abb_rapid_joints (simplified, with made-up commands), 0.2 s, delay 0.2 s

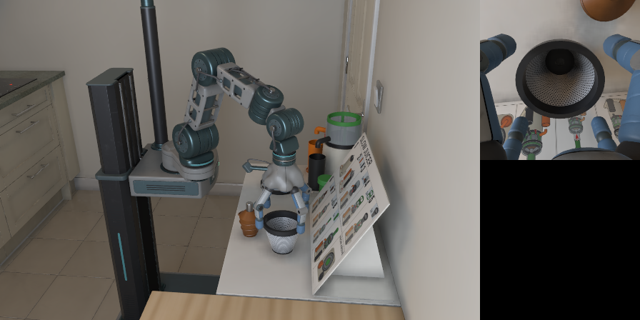R joints 57 -16 17 101 0 63 -80, 435 -388 110, 0 1 -100, 78 63 0, 130, tips 0 -75 157, 74 0 158, 0 75 158, -75 0 158. Torso joints 577. Base. Camera 460 -1446 761, -12 90 -42, 99 12 -2
MoveAbsJ [57.3,-16.1,16.5,100.7,-0.2,63.2,-79.8], v10, fine, tool0;
g_MoveTo 130.5;
Set_thumb [0.0,-74.7,157.5];
Set_index [74.3,0.0,157.9];
Set_middle [0.0,74.8,157.7];
Set_ring [-75.1,0.0,157.8];
Set_torso [577.2];
Set_base [0.0,0.0,0.0];

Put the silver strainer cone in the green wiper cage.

MoveAbsJ [57.4,-16.2,17.9,102.5,-0.1,59.8,-79.9], v40, fine, tool0;
g_MoveTo 105.2;
Set_thumb [0.0,-59.6,157.5];
Set_index [61.4,0.0,157.9];
Set_middle [0.0,61.6,157.7];
Set_ring [-61.9,0.0,157.8];
Set_base [0.1,0.0,0.0];
